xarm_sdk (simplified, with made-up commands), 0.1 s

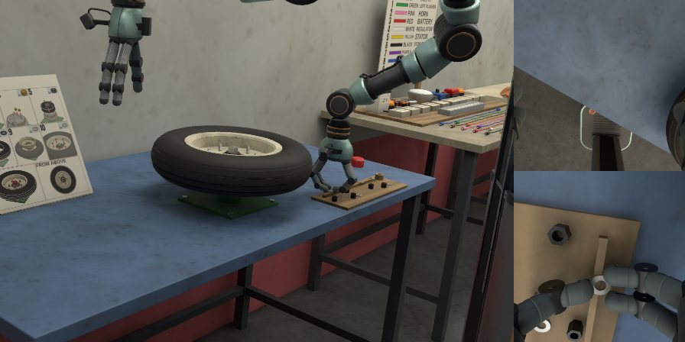R 253 -436 16, 0 0 -100, 95 -32 0, 7, tips 0 -13 129, 12 11 130, -12 12 130. L 637 90 315, 0 0 -100, 0 -100 0, 126, tips 0 75 145, 12 -74 147, -12 -74 147. Base. Camera 242 1267 528, 12 -96 -27, -99 -15 9
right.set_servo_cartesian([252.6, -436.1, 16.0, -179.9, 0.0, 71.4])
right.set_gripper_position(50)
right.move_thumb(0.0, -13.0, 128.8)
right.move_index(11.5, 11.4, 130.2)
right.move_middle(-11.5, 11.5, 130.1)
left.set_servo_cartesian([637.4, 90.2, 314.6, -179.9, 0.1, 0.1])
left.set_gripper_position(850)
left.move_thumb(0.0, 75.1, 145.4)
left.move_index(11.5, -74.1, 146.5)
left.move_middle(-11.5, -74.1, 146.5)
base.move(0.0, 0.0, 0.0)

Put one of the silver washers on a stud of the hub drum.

right.set_servo_cartesian([252.2, -436.1, 16.8, -179.9, 0.0, 71.4])
right.set_gripper_position(0)
right.move_thumb(0.0, -8.4, 126.1)
right.move_index(11.5, 7.4, 128.3)
right.move_middle(-11.5, 7.5, 128.2)
left.set_servo_cartesian([637.4, 90.2, 314.6, -180.0, 0.1, 0.1])
base.move(0.1, -0.2, 0.0)
